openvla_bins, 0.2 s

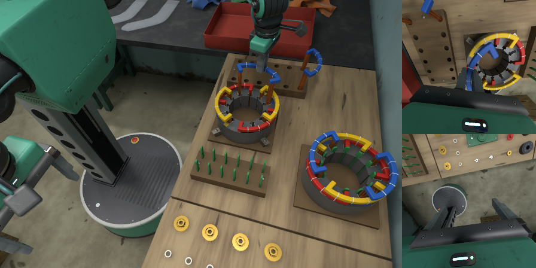R -241 117 399, 9 58 81, -32 79 -53, 110. L 194 -214 805, 9 58 81, -55 71 -45, 13. Base. Camera 729, -9 -58 -81

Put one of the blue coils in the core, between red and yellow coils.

128 128 128 128 128 128 255 129 137 139 128 128 128 0 128 128 128
